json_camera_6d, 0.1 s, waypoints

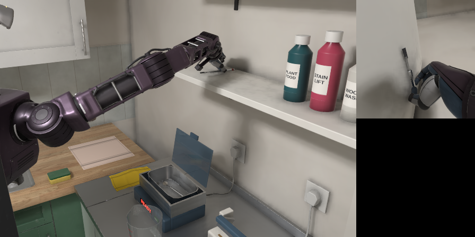R 173 -184 1251, 64 57 51, -29 -44 85, 1, tips 14 28 90, 16 44 91, 5 38 54, -8 34 49, -18 34 44. Camera 839, 0 -93 -37
{"arm": {"position": [0.173, -0.184, 1.251], "rotation": [-0.716, 0.688, 0.117, -0.287, -0.442, 0.850], "gripper": 0.001, "thumb": [0.014, 0.028, 0.090], "index": [0.016, 0.044, 0.091], "middle": [0.005, 0.038, 0.054], "ring": [-0.008, 0.034, 0.049], "little": [-0.018, 0.034, 0.044]}}

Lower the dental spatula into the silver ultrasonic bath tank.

{"arm": {"position": [0.166, -0.177, 1.245], "rotation": [-0.817, 0.548, 0.182, -0.116, -0.465, 0.878], "gripper": 0.000, "thumb": [0.016, 0.032, 0.088], "index": [0.017, 0.039, 0.089], "middle": [0.005, 0.038, 0.053], "ring": [-0.008, 0.035, 0.047], "little": [-0.018, 0.034, 0.044]}}
